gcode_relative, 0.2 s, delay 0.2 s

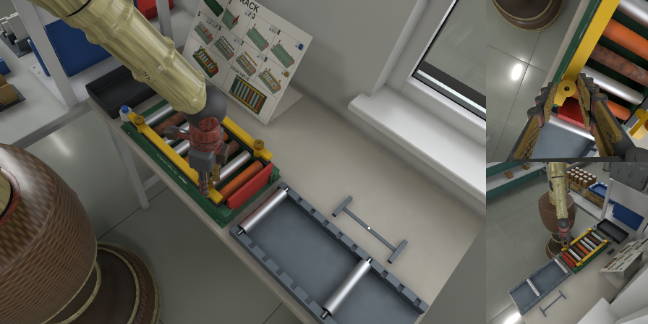R 397 -328 917, 0 1 -100, 95 32 0, 35. Camera 58 -618 1694, 48 27 -84, 57 -82 6

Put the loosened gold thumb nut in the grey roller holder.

G91 G1 X-0.3 Y0.4 Z-0.7 A0.0 B0.0 C6.2 S22.0
